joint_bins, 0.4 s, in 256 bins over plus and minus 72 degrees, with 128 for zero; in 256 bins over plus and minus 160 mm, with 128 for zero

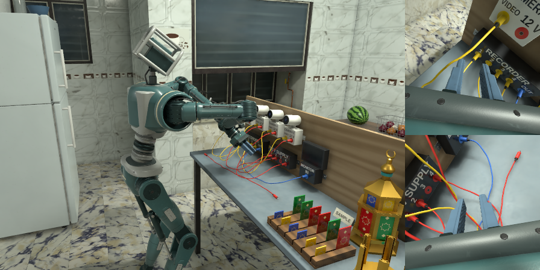R joints 92 30 -117 109 51 -107 -31, 475 -244 144, 40 -68 -62, -89 -45 -8, 24. L joints 102 23 -120 100 40 -72 -61, 598 122 192, 77 20 -60, 33 -94 11, 27. Torso joints 427. Base. Camera -463 -1346 663, 48 83 -29, 87 -50 0

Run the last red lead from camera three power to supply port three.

120 146 126 112 133 131 133 56 111 107 133 118 144 85 162 55 130 128 128 128
